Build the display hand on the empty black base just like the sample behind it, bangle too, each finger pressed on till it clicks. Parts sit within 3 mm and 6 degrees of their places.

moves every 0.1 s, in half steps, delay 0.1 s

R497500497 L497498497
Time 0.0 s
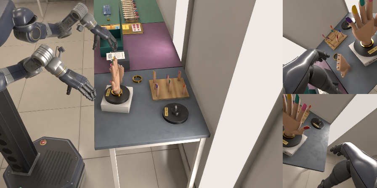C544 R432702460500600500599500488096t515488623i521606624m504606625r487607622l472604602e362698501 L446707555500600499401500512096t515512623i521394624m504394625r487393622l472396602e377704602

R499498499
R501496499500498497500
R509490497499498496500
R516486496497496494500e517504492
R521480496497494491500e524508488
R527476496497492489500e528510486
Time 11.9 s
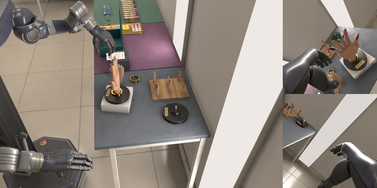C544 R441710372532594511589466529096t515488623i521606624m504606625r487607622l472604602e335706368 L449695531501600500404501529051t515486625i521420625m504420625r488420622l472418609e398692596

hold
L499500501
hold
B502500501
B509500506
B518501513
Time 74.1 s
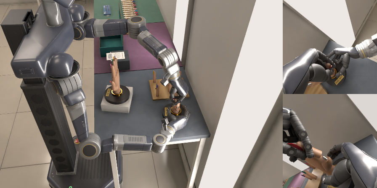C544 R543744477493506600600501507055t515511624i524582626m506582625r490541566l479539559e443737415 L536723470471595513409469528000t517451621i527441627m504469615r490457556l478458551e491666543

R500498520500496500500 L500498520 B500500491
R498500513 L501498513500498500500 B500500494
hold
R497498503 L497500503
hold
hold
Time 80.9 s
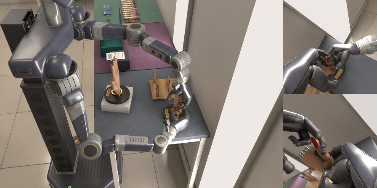C544 R545743475493506600600501507022t516529624i524566626m506567625r490541562l479540556e445736413 L539725470454587517415452522052t515487624i527416625m503425624r490460566l479461560e491669530

L523490506497502477500
Rt501522492i497480493m500485494r500501497l500500498 L523490506497502477500e505488523
L521488507497500480500e504486518
L518488507499500482500
Rt501519493i496477492m500482493r500501498l500501499
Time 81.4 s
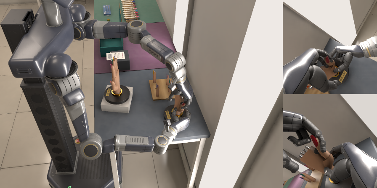C544 R546743474494506600600501506022t516532623i525569626m506570625r490541558l479540553e446735413 L541725470466593517410463523048t515487624i527419625m503428624r490460566l479461560e492667534

hold
Li490529492
hold
Rt500518494r500501500 Li492515497m519461498
Li500496501m511476502
Li499496501
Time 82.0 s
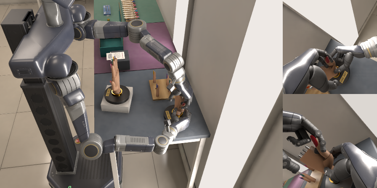C544 R546743474494506600600501506022t516533623i525569626m507571625r490542556l478541551e446735413 L541725470469594518409466523048t515487624i527420625m503428624r490460566l479461560e492667535

Li496498501
Li495501501
Li494504502
Li494504501m501493500
Rt502521493i496480493 Li497497500
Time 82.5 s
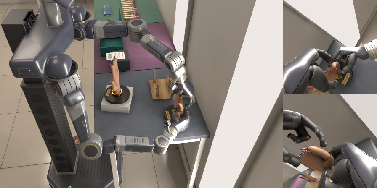C544 R545743474493506600600501507022t515531623i525567626m507569625r490543556l478541551e445735413 L544724470472594517408468523061t515487624i527413627m514408626r490460566l479461560e492666535

Li497493499
hold
Li498494499
Li498496500
hold
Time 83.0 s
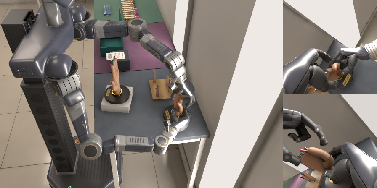C544 R545743474493506600600501507022t515530624i524566626m507569625r490543556l478541551e445735413 L544724470473595517408469523061t515487624i523409627m511412626r490460566l479461560e492666536

L497498503i498496499
Li498494499
Rt503523492m499485495 Li499495499
L493496501i499496499
L490494501i499495499
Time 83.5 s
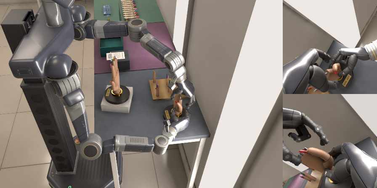C544 R545743475493506600600501507022t515529624i524565626m507568624r490543556l478541551e445736413 L544724470473595517408469523064t515487624i522404627m511412626r490460566l479461560e492666536

L489492500i499496499
L489490500i499496499
L493486499i499496499
L496484499i499496499
L497484497
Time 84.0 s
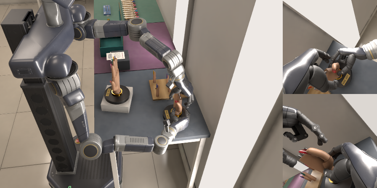C544 R545743475493506600600501507022t515529624i524565626m507567625r490543556l478541551e445736413 L542722470473595517408469523066t515487624i522400626m511412626r490460566l479461560e492665536

L499486499
L500490500
hold
L497498503
Rt503525491i497483494
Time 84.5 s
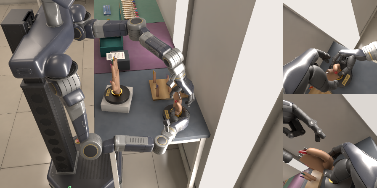C544 R545743475493506600600501507022t515528624i524565626m507567625r490543556l478541551e445736413 L542719469473595517408469523066t515487624i523399626m511412626r490460566l479461560e492664535

Lt500498500i501503499m496505499
L497500503500506494500t500491500i501511499m496512499
L496502501502512490500i501511500m497512500
L494504500502516487500t500498500i500512500m499511500
L496504499500520486500t500499500i500513500m500505500
L496504499500520483500t500499500i500511500m500503500
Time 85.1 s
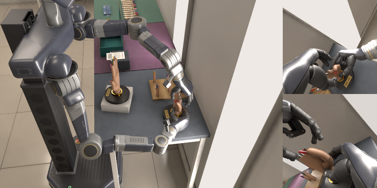C544 R545743475493506600600500507022t515528624i524565626m507567625r490543556l478541551e445736413 L542720469480596520408475530046t515480624i524412626m507425625r490460566l479461560e492664538

L494504500500520483500i500512500e503496523
L496504501500520483500t501500500i500501500m500502500
L496504501499522484500t500494499i500501500m500504499r500500498l500499499
L494506500499522484500t500500499i500501500m500501500r499500500l500499500
L494506500499520484500t500496500i500505500m500501500r500500499l500500499
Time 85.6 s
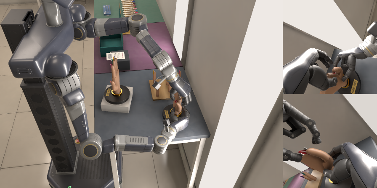C544 R545743475493506600600500507022t515528624i524565626m507567625r490543556l478541551e445736413 L542722468499598522413488548036t515478624i524424625m507430625r490460566l479461560e493664544

L494504500497520486500t500502501i500503500m500498501r500500501l500500501
L496504501496520484500t500499500m499500500l500501500
L496506501496520484500t500502500i500501500m500499500e500502528
L496506501496520484500t500501500m500499500
L497504503496518487500
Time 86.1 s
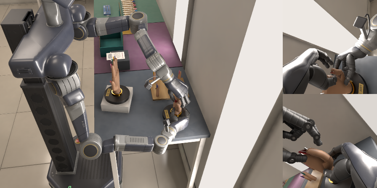C544 R544743475493506600600500507022t515528624i524565625m507567625r490543556l478541551e445735413 L542723468516597519422501562033t515477624i523428625m506430625r490460566l479461560e493665552

L497504503496514490500
L497502503
L497500500499502499500
hold
L499498501
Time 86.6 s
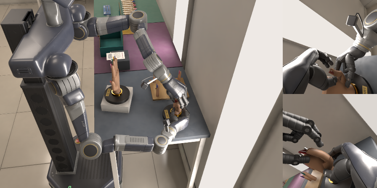C544 R544743475493506600600501507022t515528624i524564625m507567625r490543556l478541551e445735413 L542724467527595513431509571034t515478624i523429625m506429625r490460566l478461559e493666556

Lt500496500i500504500m500504500
L499502504501502499500t500495500i500505500m500505500
L499506504504504499500i500505500m500505500
L499504504t500496500i500505500m500505500
L497500503501502499500t500496500i500505500m500505500
Lt500496500i500505500m500505500
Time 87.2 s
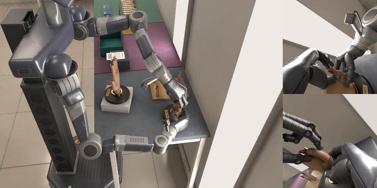C544 R545743475493506600600501507022t515528624i524564625m507566625r490543556l478541551e445735413 L542725468527595515432508573023t515473624i524435626m506435625r490460566l478461559e493666556

Lt500496500i500505500m500505500
Lt500496500i500506500m500505500
Lt500496500i500506500m500506500
Lt500501500i500500499m500506500
L499500501t500499499i500502499m500501499
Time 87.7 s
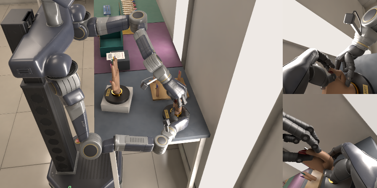C544 R544743475493506600600501507022t515528624i524564625m507566625r490543556l478541551e445735413 L542725468528595515432508573011t515468625i524441626m506443626r490460566l478461559e493666556

Rt502526491i498484495 Lt500493498i499505498m500502498r500500499
Lt501489497i499507499m500502498r500500497l501499498
Lm500503499
Lr500500497l501499497
L499498501500496500500m499504498r500500497
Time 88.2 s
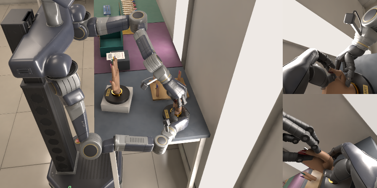C544 R545743475493506600600501507022t515528624i525564626m507566625r490543556l478541551e445735413 L542725468528595515432508573010t515468624i524442626m507444625r490460564l479461558e493666556

L500498500500484500500t501490498r500500497l500500498
L501498499500470500500r500500497l500500498e502496465
L501498496500464500500i498507498m500503499r500500497l500500498
L501498496500462500500t502490497i498507497l500499498
L500500497500462500500r500499497l500499498e498496452
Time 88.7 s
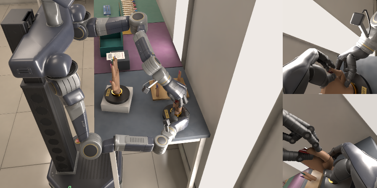C544 R545743475493506600600501507022t515528624i525564626m507566625r490543556l478541551e445735413 L543725467524595520420508559009t515467625i524442626m506445625r490460560l479460554e493666550

L501500499500462500500t502489497l500499498
L503498497500462500500
L501500499500462500500r500499499l500499499
L501500499501462499500i499508498
L503498500501462499500
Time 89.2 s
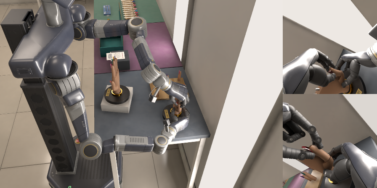C544 R545743475493506600600501507022t515528624i525564626m507566625r490543556l478541551e445736413 L544725467516595526405508530009t515467624i524442626m506445625r490459557l478459552e492666537

L504498499500464500500t501490497m500502499r499498499
L504498499500464500500
L503500500500462500500t502490497e479506442
L503500500499462499500m500503499
L504498501499462499500t503489497
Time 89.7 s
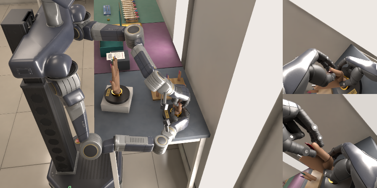C544 R545743475493506600600501507022t515528624i525564626m507566625r490543556l478541551e445736413 L545725466505595531401508491009t514467624i525443626m506445625r490457556l478458551e488668522

L504498501500464500500t503488497i497508497
L504500501500468500500
L501500501500470500500t502488496
L499498504500476500500
hold
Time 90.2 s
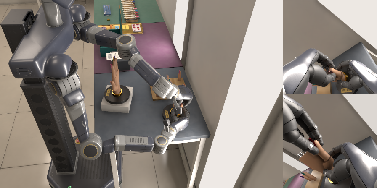C544 R545743475493506600600501507022t515528624i525564626m507566625r490543556l478541551e445736413 L546725466495595531409508460009t515467624i524442626m506445625r490457556l478458551e479672504

L499500504500498497500
Lt502491498i499507497m500501499
Li499508497
Lt501494499i499505499m500501500
Lt500499499i499501500m500500501
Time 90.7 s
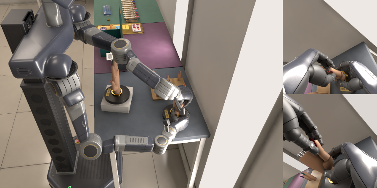C544 R545743475493506600600501507022t515528624i525564626m507566625r490543556l478541551e445736413 L546725466494595531411509455009t515467624i524442626m506445625r490457556l478458551e475673500

Lt500501500i499499500m500499500
Lt500502500i500497500m500497500
Lt500503500i500496500m500496500
Lt501506499i500492499m500491500r500501501l500501501
Lt501508500i500491499m500489500r500501502l500500503
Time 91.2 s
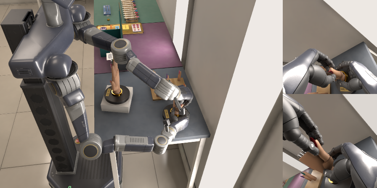C544 R544743475493506600600501507022t515528624i525564626m507566625r490543556l478541551e445736413 L546725466494595531411509455015t514470625i524439626m506442625r490457556l478458551e475673500

Lt500504500r500502506l501502505
Rt503526491m498487494 Lt500501500i500497500r500501504l501501503
Lt500499500r500501506l501502505
Lr500501505
Li500501500r500501503
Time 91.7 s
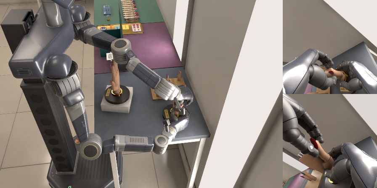C544 R545743475493506600600501507022t515528624i525564626m505566624r490543556l478541551e445736413 L546725466494595531411509455030t515476624i524430625m506431625r490459562l478460556e475673500

L497500503499502501500r500500502l500500501
L497500503500508503500m501500500r500500501
Rm501489495 L497502506499516504500
L496504510497524506500
L496504510497528506500
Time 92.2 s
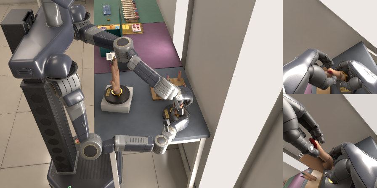C544 R544743475493506600600501507022t515528624i525564626m505566624r490543556l478541551e445736413 L546725466494595531409508459029t515476624i524431625m506431625r490460566l478461559e479672505

L494502506499530507500e529488553
Re503494503 L493504504499530507500e523488547
L494504506499530507500
L496506507500528508500
L497502506499524507500
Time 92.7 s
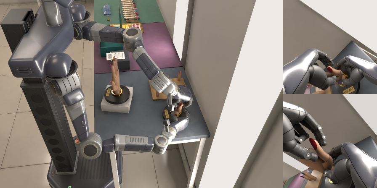C544 R544743475493506600600501507022t516528624i525564626m506566624r490543556l478541551e445735414 L545727467497595531401501488029t515476624i524431625m507431625r490460566l478461559e488669520

L497502503499516504500
hold
L497500503500502500500
hold
hold
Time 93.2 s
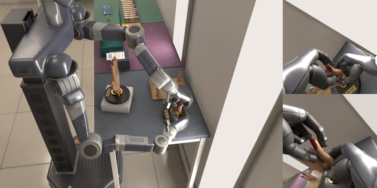C544 R545743475493506600600501507022t516528624i525564626m506566624r490543556l478541551e445735414 L545728468497595531400497500029t515476624i524431625m507431625r490460566l478461559e490669525

L499498501
Lt500498500i500503500m500502500
L499498501500496500500t500495500i500505500m500505500
L499498501500490500500i500505500
L497500500501480499500t500496500i500505500m500505500
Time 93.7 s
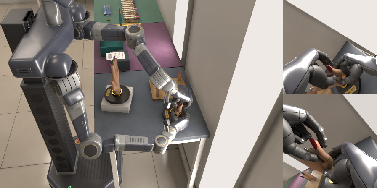C544 R545743475493506600600501507022t516528624i525564626m506566624r490543556l478541551e445735414 L545728468497595531400497499025t515474624i524434625m507433625r490460566l478461559e489669525

L499500501500474497500t500496500i500505500m500505500
L499500501500476497500t500496500i500505500m500505500
L499498501501482499500t500496500i500506500m500505500
L497498503501490499500t500501500i500502500m500505500
Li500500499m500505500
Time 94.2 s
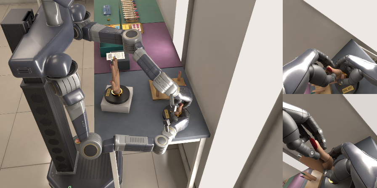C544 R545743475493506600600501507022t516528624i525564626m506566624r490543556l478541551e445735414 L545728468492595531402498480012t515468625i524441626m507441625r490460566l478461559e486671517

Rt501526491i497484494m500489496 Lt500497499i499503499m500501499
Lt501492498i499505499m499501499
Lt501489498i499506499m499502499r500500497l501500497
Lm499503499
Lr500500497
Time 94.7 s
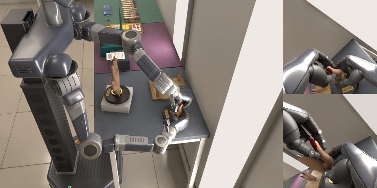C544 R544743475493506600600501507022t515528624i525564626m506566624r490543556l478541551e445735414 L545728468492595531402499478011t515468624i524442626m506443625r490460566l478461559e486671516

Li499506498r500500497l501499498
Lt501490497i498507498m500503498l501499498
L497500503500508500500t501485495i498510497m500506497r500500497l500499498
L497500503500518500500t502482494i498511496m500507497r500499497l500500498
L497498503500522500500t502481493i498512495m500508496l500500498
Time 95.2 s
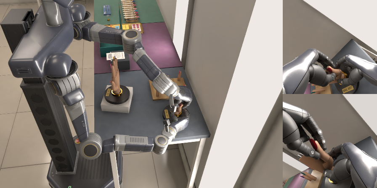C544 R545743475493506600600501507022t515528624i525564626m506566624r490543556l478541551e445735414 L545728468493595531402499481009t515467624i524442626m506444625r490460560l479460555e486671517

L497498503500520500500t502479492i497513495r500499498l500499498
Re503502500 L497500503499512501500m500508496r500499498e505492514
Ll500499499
Lt502481494i497512496r500499498l500499499
Lt501483495i497511496m499507497
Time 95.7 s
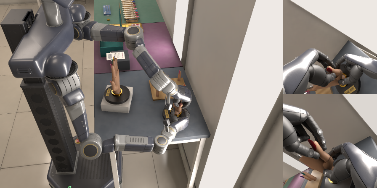C544 R545743475493506600600501507022t515528624i525564626m506566624r490543556l478541551e445735414 L545728468497595532400499494008t515467624i525443626m507444625r490458557l478459552e489669523

Lr499499499
L499500504500496500500i497510496
L500502506500492497500t502480493i497511496m500507497
L500506503t503478492i497512495m500508496
L500510503500498500500t504476491i497513495m500509496
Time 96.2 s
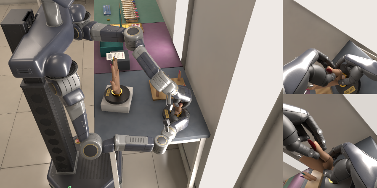C544 R545743475493506600600501507022t515528624i525564626m506566624r490543556l478541551e445735414 L545728468497595531400499492008t514467625i524443626m506444625r490457556l478458551e488669522

L499514504
L497518506
L497522506
L497528506
L497532506m499510495
